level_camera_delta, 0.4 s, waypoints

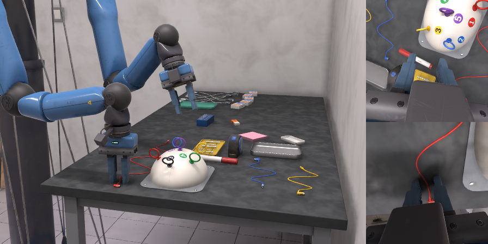R -171 430 1112, 0 100 0, 99 0 -16, 24. L 11 267 1256, 27 91 -30, -93 33 16, 38. Base. Camera 442, 0 24 97, 100 0 0

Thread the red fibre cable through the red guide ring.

R500501500500500500476 L500500500 B500500499
